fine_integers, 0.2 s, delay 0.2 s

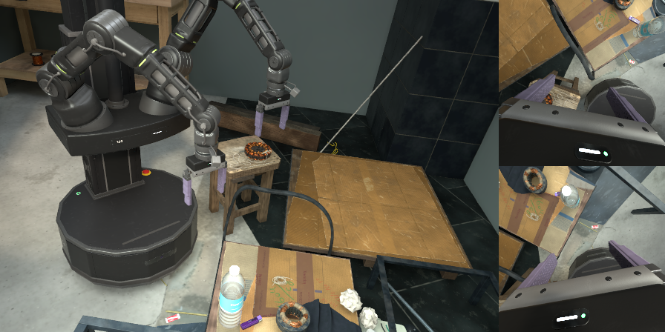R 500 59 480, 0 0 -100, 0 -100 0, 110. L 387 418 570, 0 0 -100, 0 -100 0, 110. Camera 1296 -472 1212, -63 56 -54, 62 78 9
49977,5874,48001,31407,0,-16,11000,38733,41803,56985,31407,0,-17,11000

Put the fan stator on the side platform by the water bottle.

50010,5844,48027,31407,0,-16,11000,37644,42982,55996,31389,418,-48,10300
